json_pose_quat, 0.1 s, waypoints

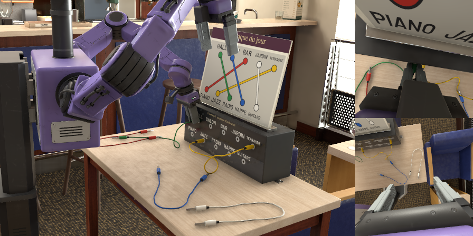R 398 -367 481, 24 3 -97, 25 -97 4, 94. L 548 140 124, 33 7 -94, 21 -98 0, 12. Base. Camera -89 -1396 644, 33 90 -30, 94 -34 3
{"right": {"position": [0.398, -0.367, 0.481], "rotation": [0.003, 0.984, 0.127, 0.124], "gripper": 0.094}, "left": {"position": [0.548, 0.140, 0.124], "rotation": [0.017, -0.980, -0.105, -0.171], "gripper": 0.012}, "base": [0.000, 0.000, 0.000]}

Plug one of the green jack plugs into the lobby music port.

{"right": {"position": [0.398, -0.366, 0.481]}, "left": {"position": [0.547, 0.140, 0.124], "rotation": [0.018, -0.979, -0.108, -0.172], "gripper": 0.024}, "base": [0.000, 0.000, 0.001]}
